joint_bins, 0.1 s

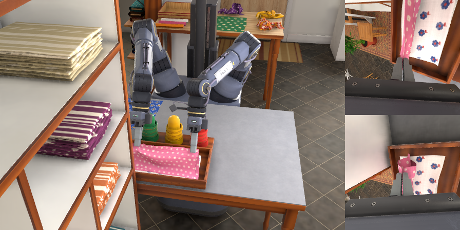R joints -22 47 -16 65 -18 45 108, 692 -128 110, 48 0 -88, -88 0 -48, 2. L joints -10 50 15 62 -49 54 -53, 691 82 111, 48 1 -87, -87 0 -48, 2. Torso joints 399. Base. Camera 1716 233 940, -82 -18 -55, -20 98 -2

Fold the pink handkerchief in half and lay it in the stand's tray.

129 128 129 128 129 131 127 0 128 128 128 128 129 130 127 0 128 128 128 128
